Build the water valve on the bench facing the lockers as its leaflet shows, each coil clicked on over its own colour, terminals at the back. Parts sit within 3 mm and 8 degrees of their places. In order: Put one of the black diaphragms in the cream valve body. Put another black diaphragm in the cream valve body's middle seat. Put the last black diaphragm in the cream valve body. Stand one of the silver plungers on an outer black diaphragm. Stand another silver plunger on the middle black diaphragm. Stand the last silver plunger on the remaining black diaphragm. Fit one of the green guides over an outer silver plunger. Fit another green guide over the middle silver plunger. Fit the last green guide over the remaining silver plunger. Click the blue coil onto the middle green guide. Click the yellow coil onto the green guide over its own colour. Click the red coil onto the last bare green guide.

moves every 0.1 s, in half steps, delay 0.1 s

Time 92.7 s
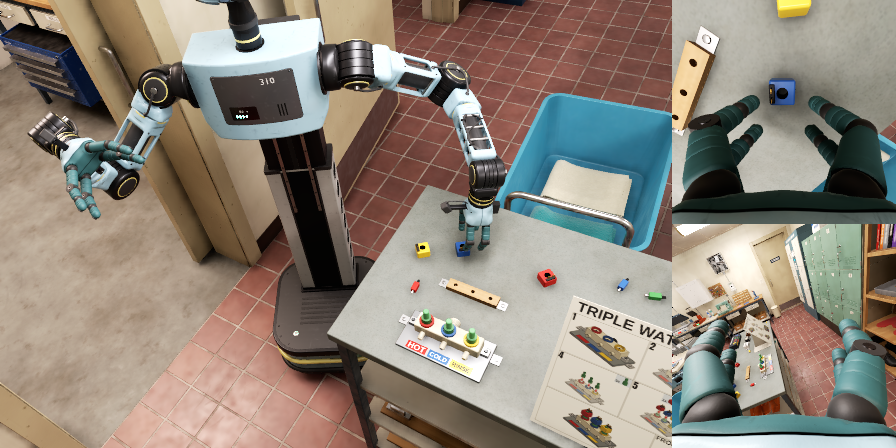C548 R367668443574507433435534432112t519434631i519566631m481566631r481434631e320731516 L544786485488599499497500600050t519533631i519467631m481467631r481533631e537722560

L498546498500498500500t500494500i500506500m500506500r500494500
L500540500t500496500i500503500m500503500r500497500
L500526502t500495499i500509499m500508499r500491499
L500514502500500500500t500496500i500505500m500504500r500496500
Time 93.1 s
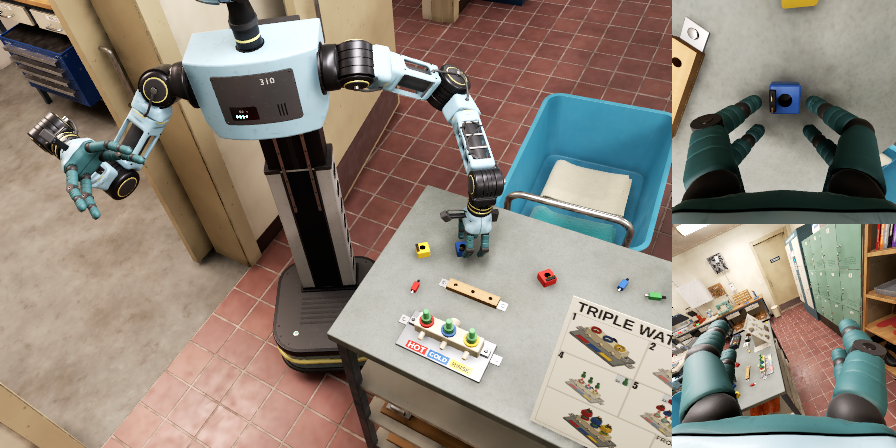C548 R367668442574507433435534432112t519434631i519566631m481566631r481434631e320731516 L544793484488599500496500600043t519529631i519470631m481470631r481530631e537723559

Lt500495500i500505500m500504500r500495500
Li500505500m500504500r500496500
Lt500496500m500504500r500495500
Lt500499500i500501500m500502500r500499500
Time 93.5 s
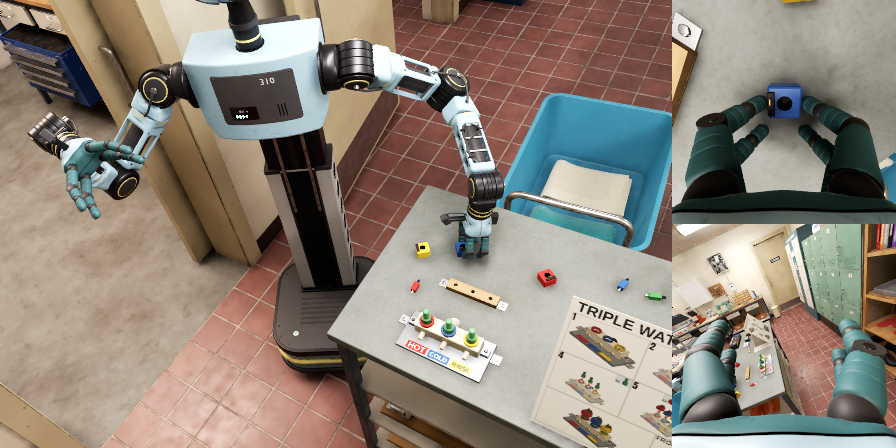C548 R367668443574507433435534432112t519434631i519566631m481566631r481434631e320731516 L543795484488599500496500600032t519524631i519476631m481476631r481524631e537724558

Lt500494499i500510498m500508498r500491498
L499490504500496500500t500482493i500528488m500525489r500475489
L499474504500490500500t500469484i500545471m500542473r500458472
L496452501500472500500t500461475i500553455m500544462r500456461
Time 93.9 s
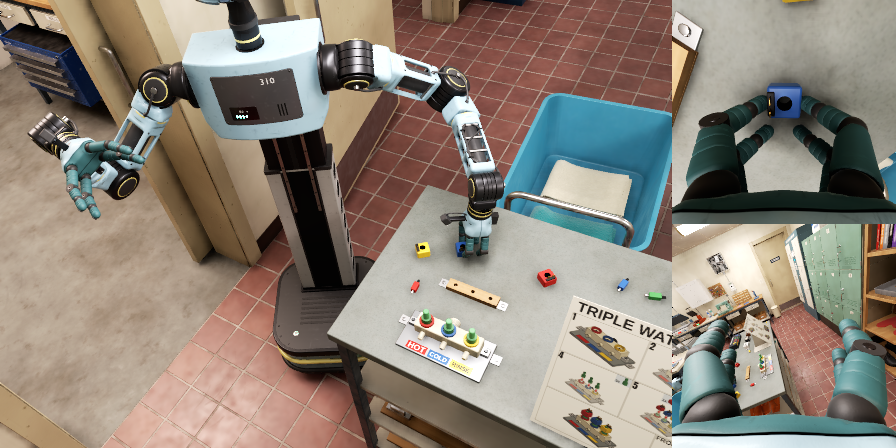C548 R367668443574507433435534432112t519434631i519566631m481566631r481434631e320731516 L544794484488599500495500600028t519522630i519478631m481491626r481508626e536723559

L492430499500448500500t500463476i500553454m500533471r500467470
L487416488500424498500t500461476i500554452m500535470r500466469
L481412475500410498500e494510499
L475418456500402498500m500534469
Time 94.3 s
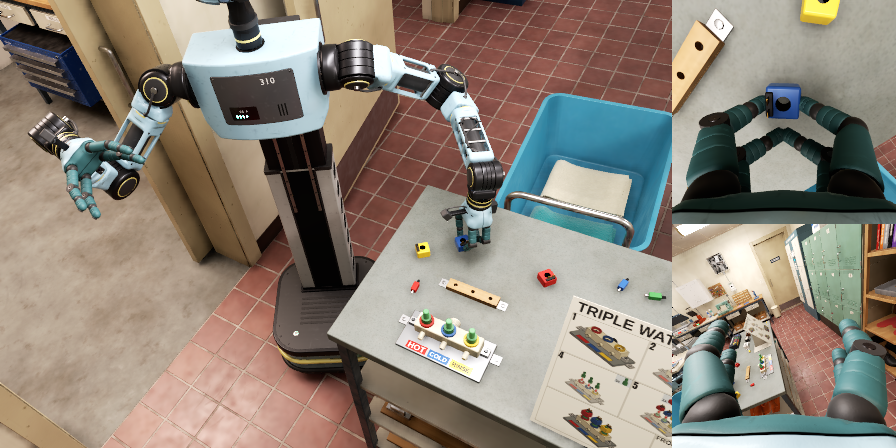C548 R367668443574507433435534432112t519434631i519566631m481566631r481434631e320731516 L542783483489599496466500594026t519520629i519478631m481495624r481504624e535724561

L469430442500400500500
L463444429500400500500
L460456420498398500500
L457464414498398500500
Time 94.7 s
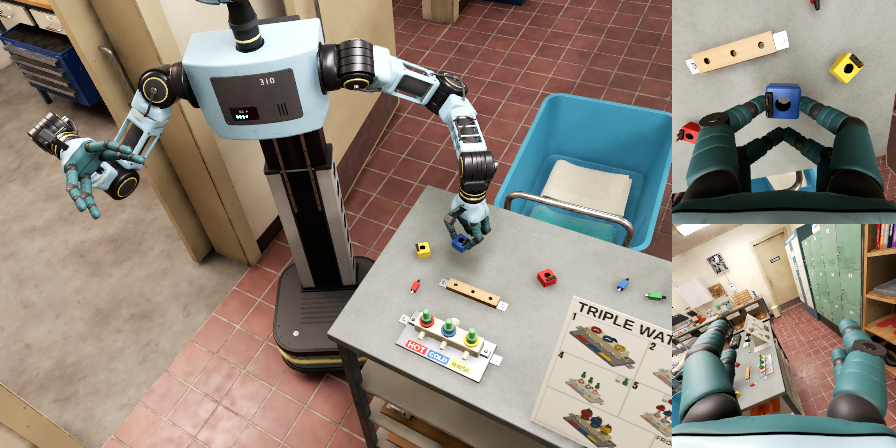C548 R367668442574507433435534432112t519434631i519566631m481566631r481434631e320731516 L537772474493599491421500562026t519520629i519478631m481495624r481504624e535728553

L456472407498398500500
L454478403498398500500
L455484399498398500500
L453490397498398500500
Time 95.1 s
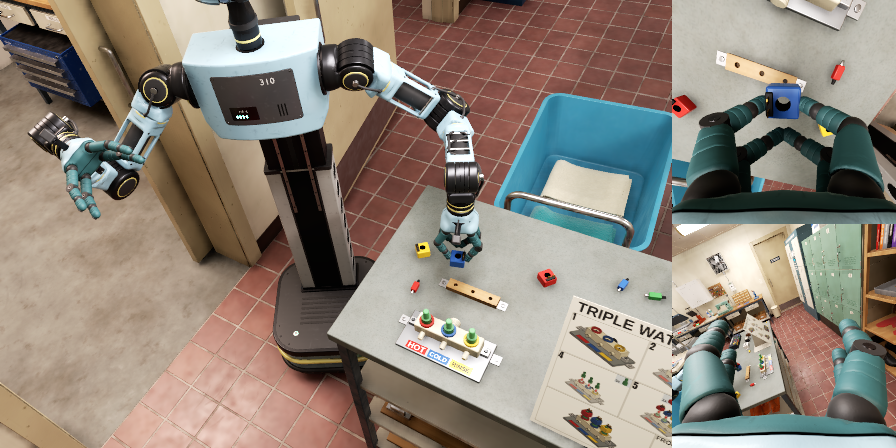C548 R367668443574507433435534432112t519434631i519566631m481566631r481434631e320731516 L531768458499599489400500509026t519520629i519478631m481495624r481504624e533732537

L453494393498398498500
L452496391498400498500
L452498389496400498500
L455502395496406498500
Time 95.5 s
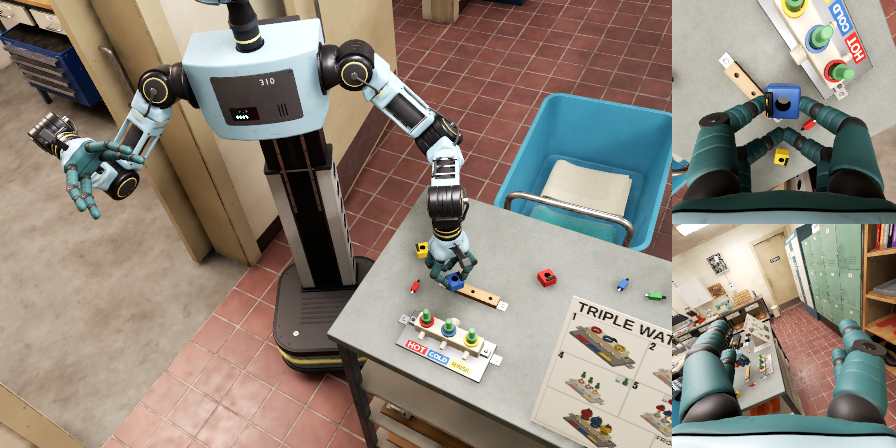C548 R367668442574507433435534432112t519434631i519566631m481566631r481434631e320731516 L524768441506599491411501454026t519520629i519478631m481495624r481504624e523735517

L462506406496416498500
L469512427498434500500
L480518453498454500500
L487518474498472500500
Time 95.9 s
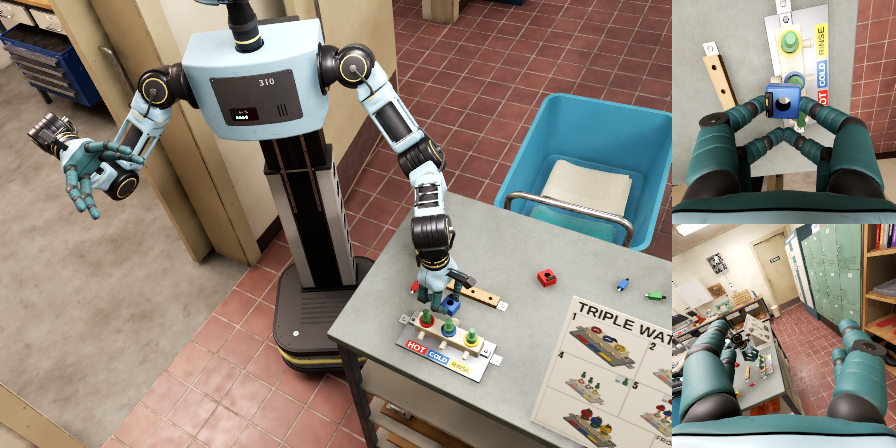C548 R367668442574507433435534432112t519434631i519566631m481566631r481434631e320731516 L518769426510599493440500420026t519520629i519478631m481495624r481504624e513734503

hold
hold
L500502502
Lt500462478i500554451m500534468r500465468
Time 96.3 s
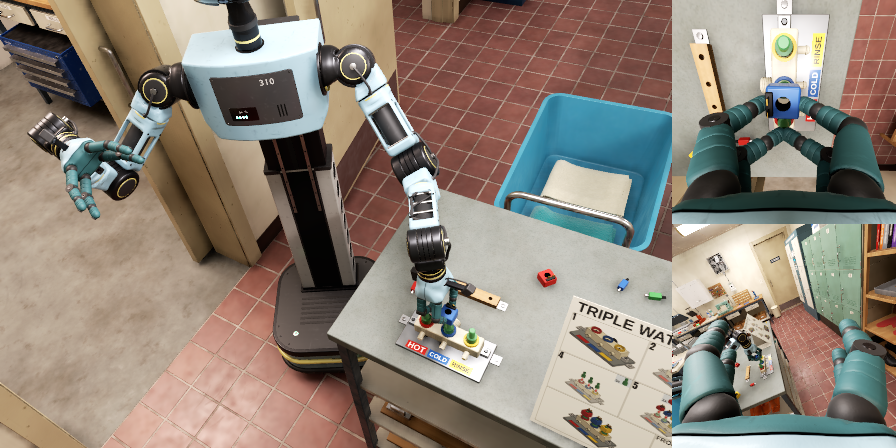C548 R367668443574507433435534432112t519434631i519566631m481566631r481434631e320731516 L517771424510599494447500415026t519520629i519478631m481495624r481504624e511734502

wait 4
L501498504
hold
hold
hold
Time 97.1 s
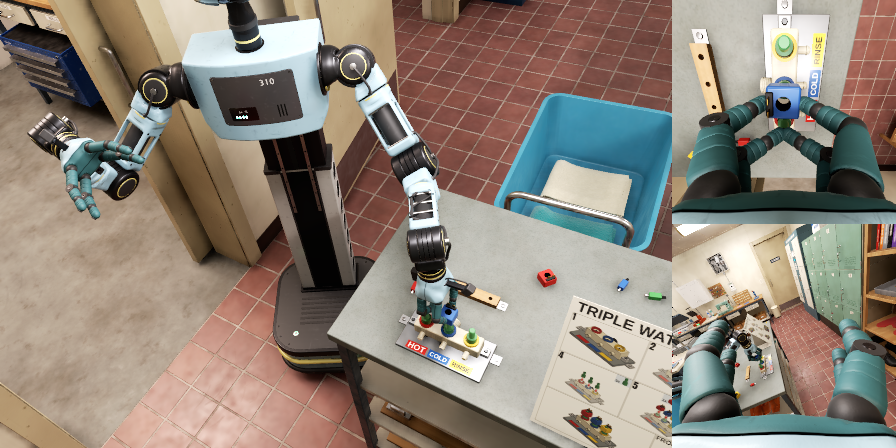C548 R367668443574507433435534432112t519434631i519566631m481566631r481434631e320731516 L517771424510599493447500415026t519520629i519478631m481495625r481504625e511734502

L502500500502496498500
L502504498504496497500
L500510498504496497500
L500518500
L500524502
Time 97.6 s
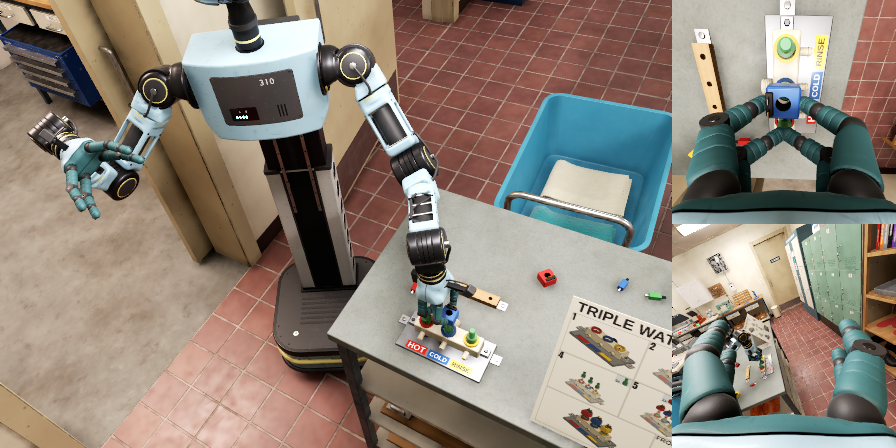C548 R367668442574507433435534432112t519434631i519566631m481566631r481434631e320731516 L517772423512599496449502414026t519520629i519478631m481495625r481504625e511734501

L502528502
L502528502
L499528504
L500526502
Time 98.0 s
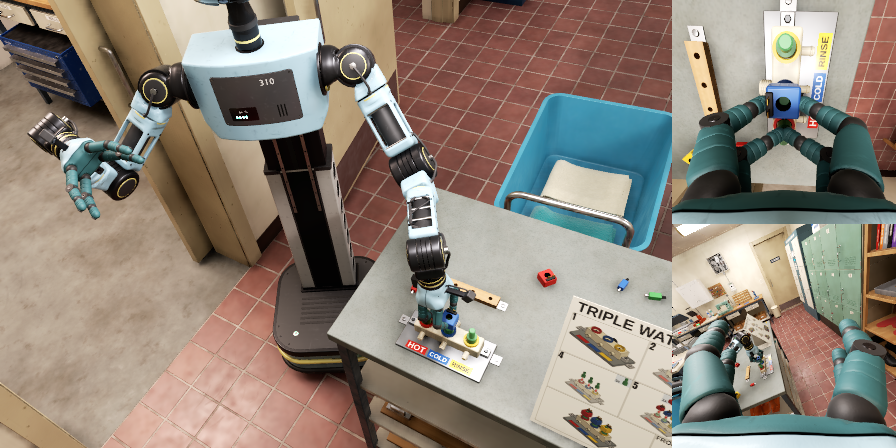C548 R367668443574507433435534432112t519434631i519566631m481566631r481434631e320731516 L518777423512599496449503414026t519520629i519478631m481495625r481504625e510735502

L500526502
L500524502
L499522504
L502526502
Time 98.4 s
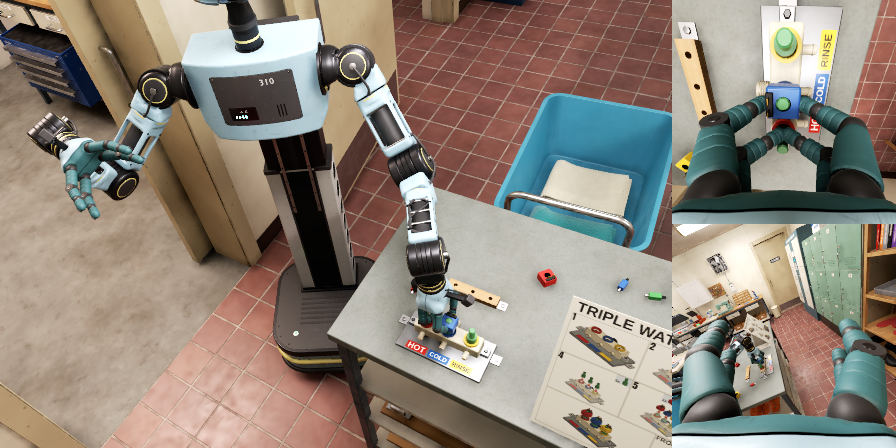C548 R366668443574507433435534432112t519434631i519566631m481566631r481434631e320731516 L517780423513599495449503414026t519520629i519478631m481495625r481504625e509735502

L502528502
Lt500461476i500554453r500465467
hold
hold
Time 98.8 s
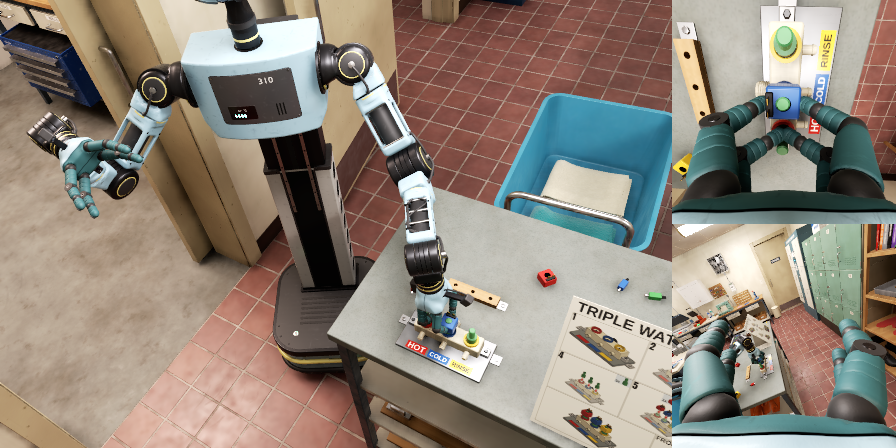C548 R366668443574507433435534432112t519434631i519566631m481566631r481434631e320731516 L517780423514599495449502414026t519520629i519478631m481495625r481504625e509735502

L504514502
L504504502
L504498502
L502492502
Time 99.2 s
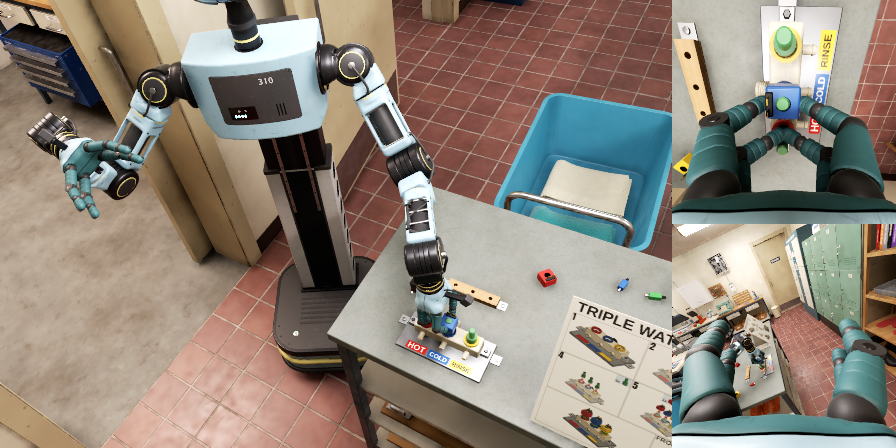C548 R366668443574507433435534432112t519434631i519566631m481566631r481434631e320731516 L517780423513599495449503414026t519520629i519478631m481495625r481504625e509735502

hold
hold
hold
L501494504
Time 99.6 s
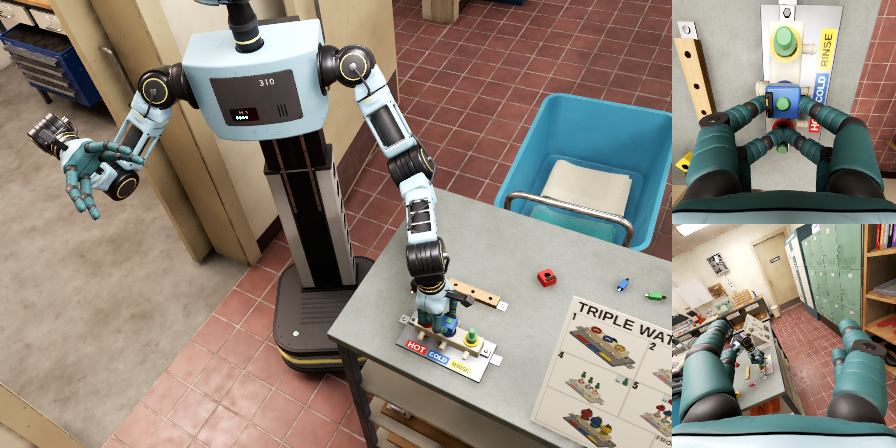C548 R367668442574507433435534432112t519434631i519566631m481566631r481434631e319731516 L517780423512599496449503414026t519520629i519478631m481495625r481504625e509735502

Le506494497
hold
hold
hold
hold
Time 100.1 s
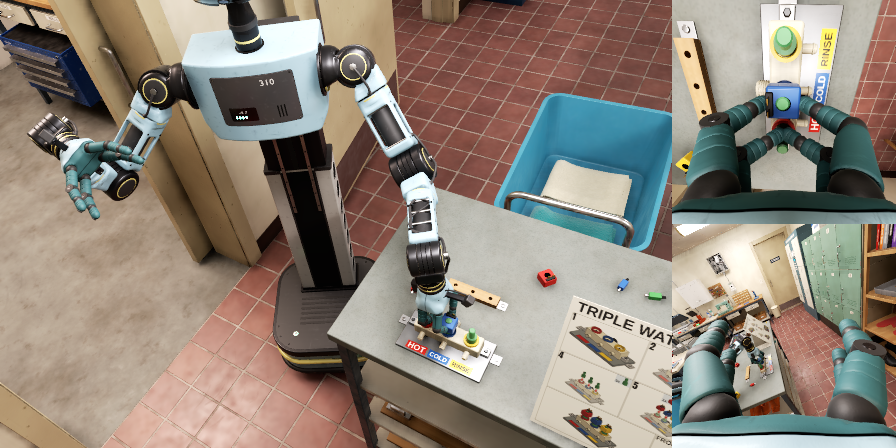C548 R367668442574507433435534432112t519434631i519566631m481566631r481434631e319731516 L517780423512599496449503414026t519520629i519478631m481495625r481504625e510735502

L502496502t500478491i500535483m500520487r500479486
L502498502t500500499i500499500m500500501r500500499
Lt500502500i500498500m500498500r500502500
L502500502t500504500i500496500m500496500r500504500
Lt500508500i500492499m500486502r500514502
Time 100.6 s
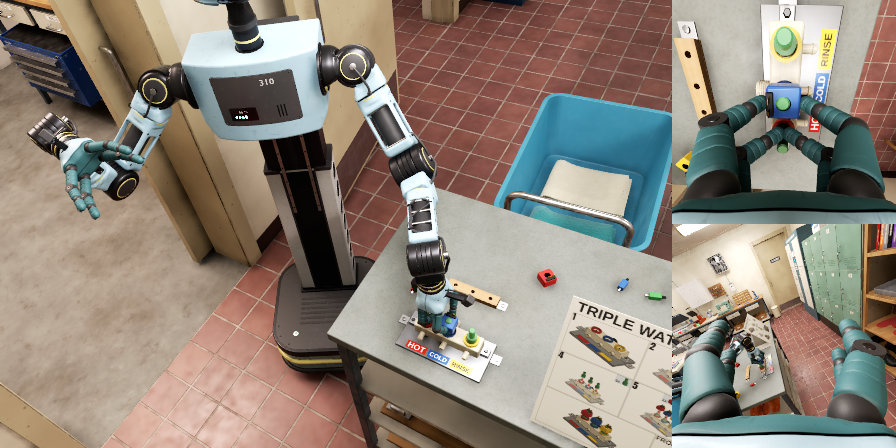C548 R367668443574507433435534432112t519434631i519566631m481566631r481434631e320731516 L517779423512599496449503414032t519523629i519475631m481493626r481507625e510735502

Lt500510501m500482504r500518504
Lt500506502i500496500m500483505r500518505
Lt500501501m500488503r500512503
Lm500492502r500508502
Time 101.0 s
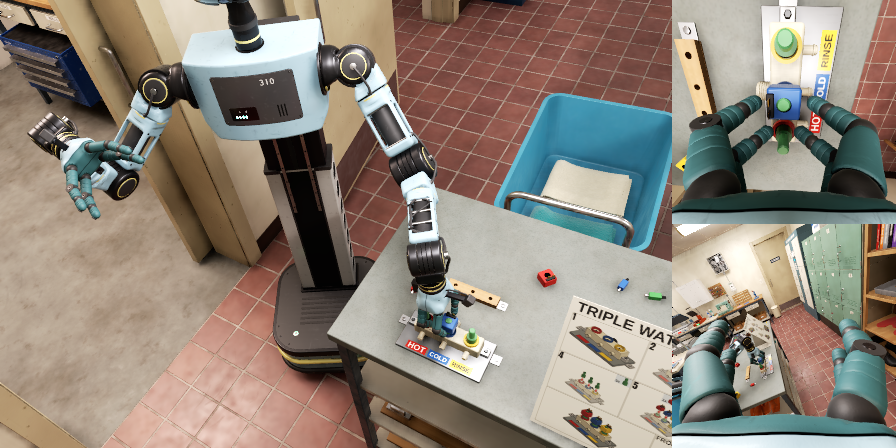C548 R367668442574507433435534432112t519434631i519566631m481566631r481434631e320731516 L518780423512599496449503414047t519532631i519469631m481476630r481524630e510735502

hold
L499488504t500502500i500498500m500495501r500505501
L501472504500502502500m500496500
L499454524501510504500r500503500
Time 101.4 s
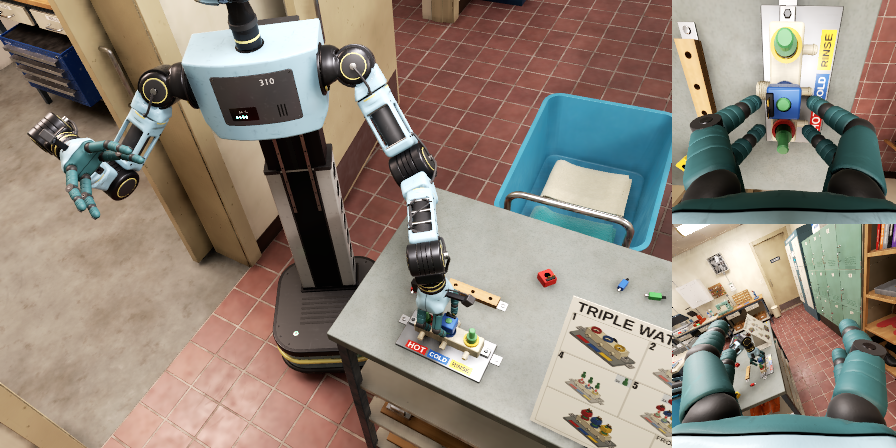C548 R367668443574507433435534432112t519434631i519566631m481566631r481434631e320731516 L517779423512599496449503414047t519532631i519468631m481469631r481531631e510735502

L497444556503522506500
L492448590507534509500
L491460618509542511500
L491474634509546511500e558514600
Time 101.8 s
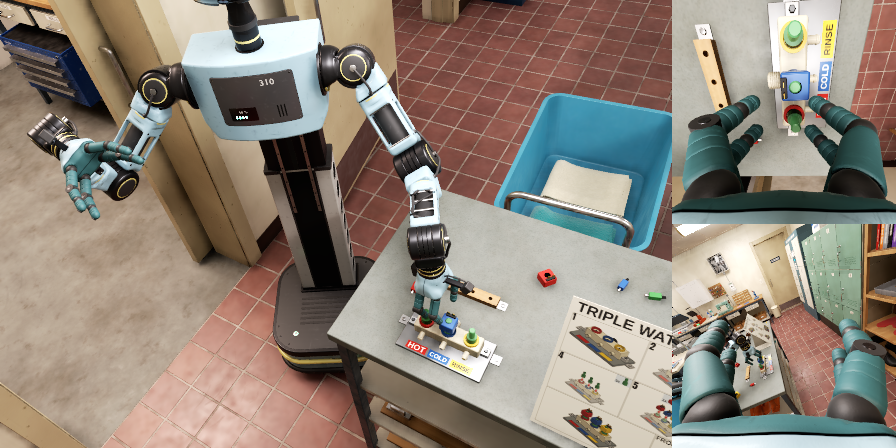C548 R367668442574507433435534432112t519434631i519566631m481566631r481434631e320731516 L517771432508600496439502421050t519533631i519467631m481467631r481533631e515737510

L490486640511548511500e578492611
L490496642513548512500e594466617
L489502644515548512500e598442616
L487508644515548512500e596420613
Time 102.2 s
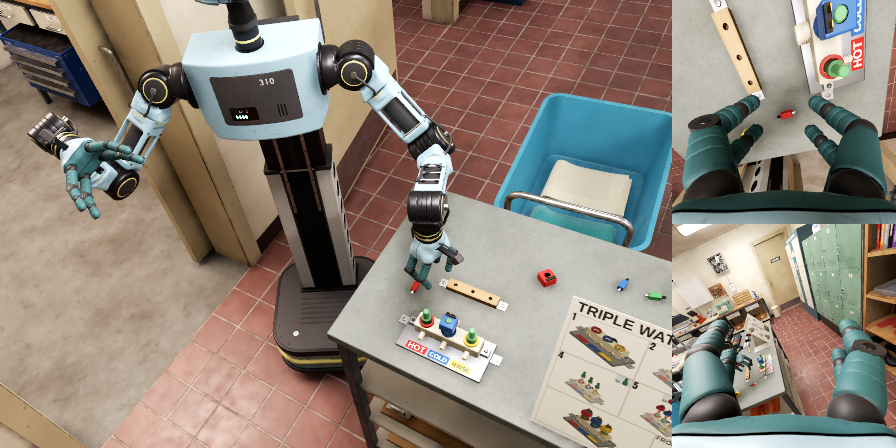C548 R367668443574507433435534432112t519434631i519566631m481566631r481434631e320731516 L515769454503600499420501439050t519533631i519467631m481467631r481533631e529734529

L486512641515548510500e589402608
L484522639515548510500e565408601
L485532633515548508500e536434595
L487546617515544508500e511462582
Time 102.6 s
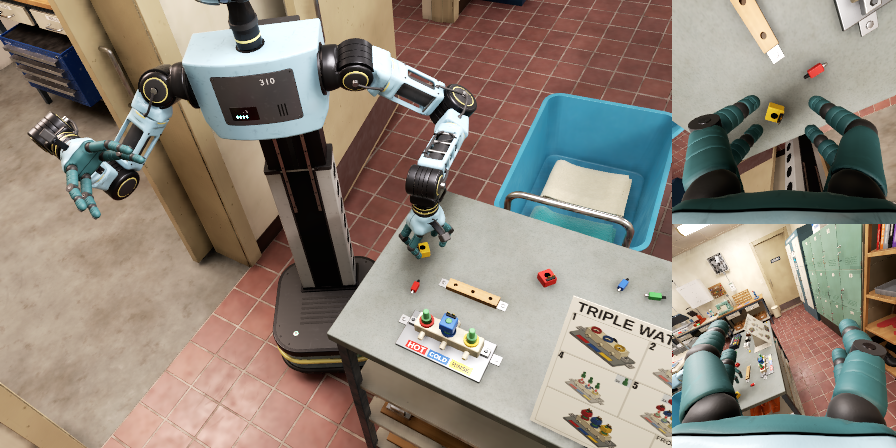C548 R367668443574507433435534432112t519434631i519566631m481566631r481434631e320731516 L514771476499600506407501463050t519533631i519467631m481467631r481533631e541721547

L490556593513540506500e502480561
L494558564510532503500
L497550538508522503500
L500536518
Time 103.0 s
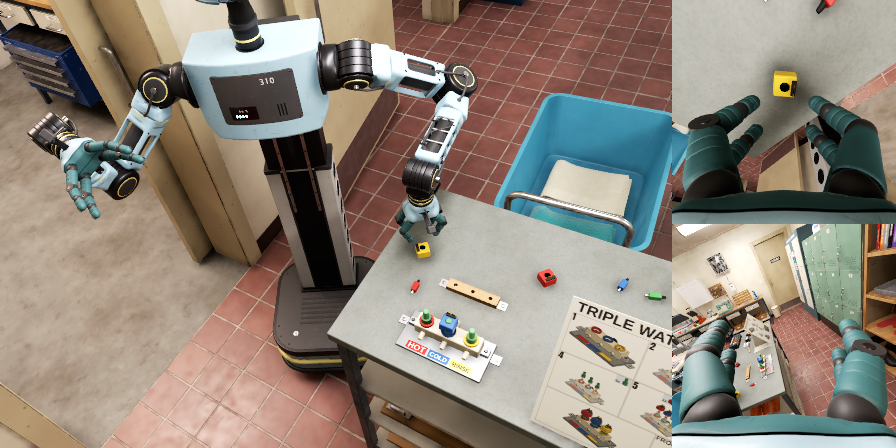C548 R367668443574507433435534432112t519434631i519566631m481566631r481434631e320731516 L512780490498599512401500483050t519533631i519467631m481467631r481533631e541719555

L501520508502506500500
hold
hold
hold
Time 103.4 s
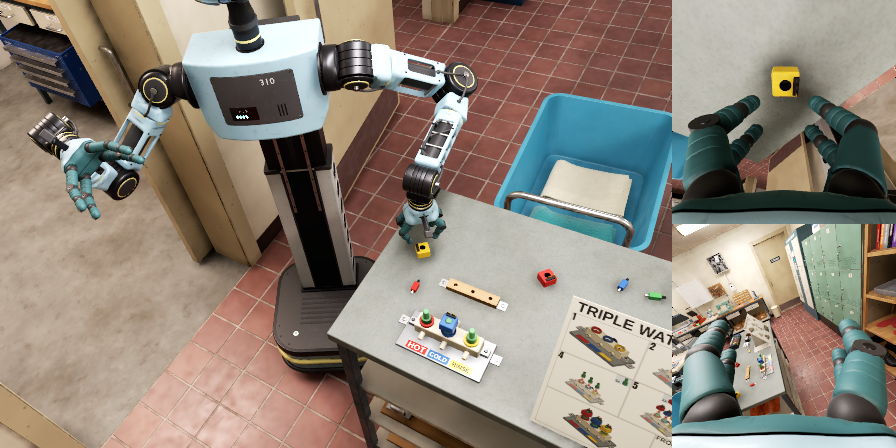C548 R367668443574507433435534432112t519434631i519566631m481566631r481434631e319731516 L512784492498599514401500487050t519533631i519467631m481467631r481533631e541719555

hold
L498514498
L499530496
L499544496
L500548498500500502500t500494500i500506500m500506500r500494500
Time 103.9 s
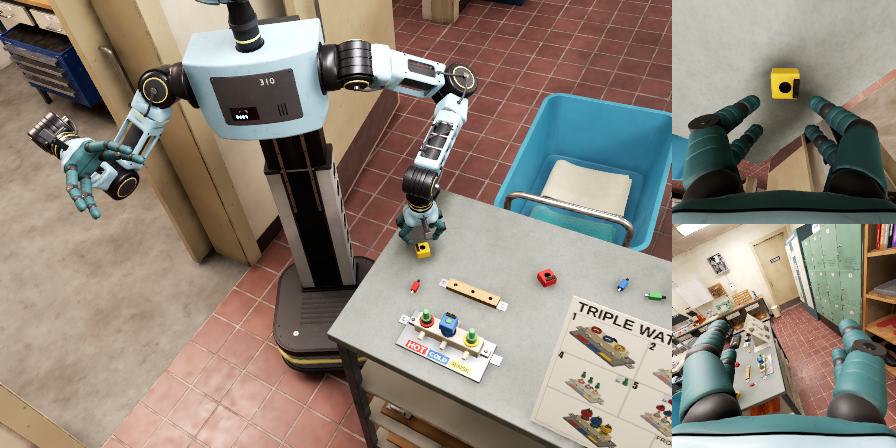C548 R367668443574507433435534432112t519434631i519566631m481566631r481434631e320731516 L512787491499599514401500487050t519533631i519467631m481467631r481533631e540720554

L500540502t500488500i500512500m500512500r500488500
L500528502t500499500i500503500m500502500r500498500
Lt500494499i500511498m500511498r500489498
Lt500499500i500502500m500502500r500498500
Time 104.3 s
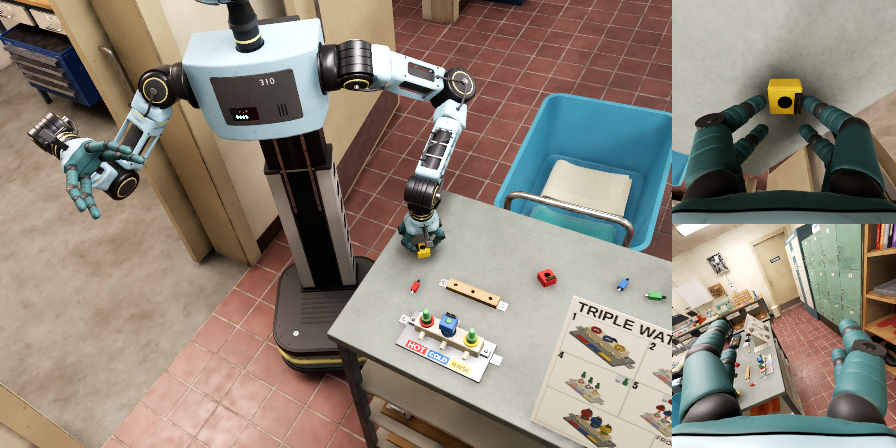C548 R367668443574507433435534432112t519434631i519566631m481566631r481434631e320731516 L512793491498599514401500487037t519527631i519474631m481474631r481526631e539722553

Lt500491498i500511497m500511497r500489497
Lt500487496i500518494m500517494r500483494
Lt500484495i500524491m500521492r500479492
Li500523491m500515494
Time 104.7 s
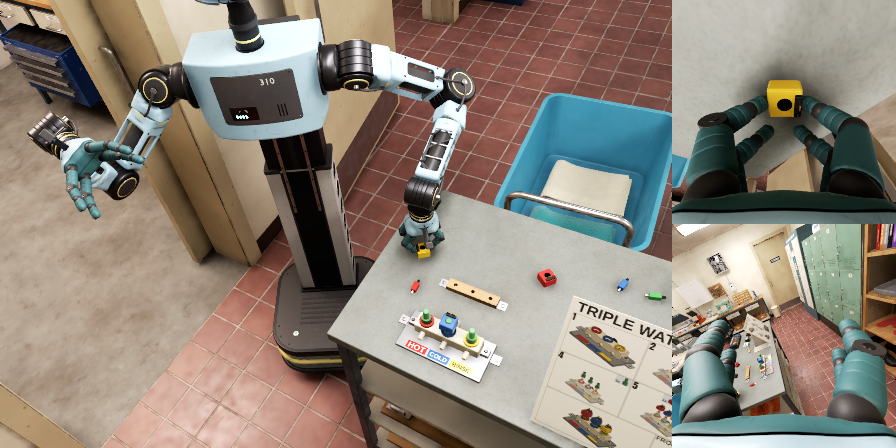C548 R367668443574507433435534432112t519434631i519566631m481566631r481434631e320731516 L512793491498599514401499487029t519523630i519478630m481488627r481513627e539722553

L500488502500502500500t500476490i500537480m500521488r500479488
L500470502500508500500t500464479i500550460m500532473r500468473
L505442493500526500500t500462477i500552456m500533470r500467470
L513414479500554500500t500460476i500553453m500535468r500465468
